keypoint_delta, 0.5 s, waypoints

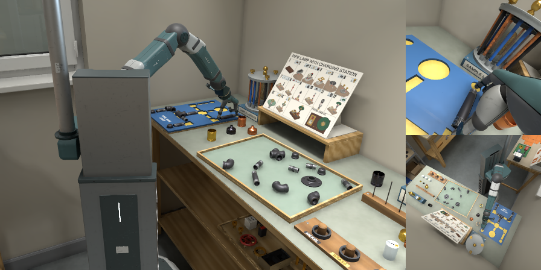R 154 709 1834, -12 98 16, 86 2 50, 69, tips 15 -10 123, 15 104 124, 7 44 74. Base. Camera 743, 1 41 91, 100 -3 0

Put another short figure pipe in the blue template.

R506448463529500525473498485t500525501i500477501m500500500 B500500500
